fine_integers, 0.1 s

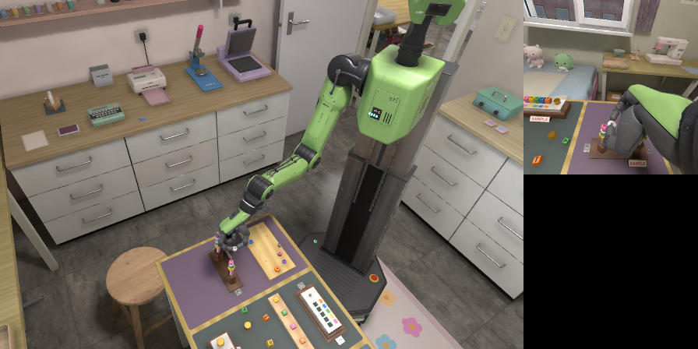R 604 -195 946, 28 36 -89, 79 -61 0, 4, tips 17 33 106, 18 59 108, 7 44 68, -10 41 60. Base. Camera 1085 235 1925, -58 -42 -70, -62 79 5
60433,-19547,94632,-25704,-12659,-6222,368,1732,3285,10642,1815,5919,10796,651,4387,6758,-1003,4119,6025,0,0,0

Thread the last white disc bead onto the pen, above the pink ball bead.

60601,-19527,94571,-25676,-12669,-6223,60,1780,3510,10502,1849,5627,10665,647,4388,6749,-1002,4071,6049,-1,20,1
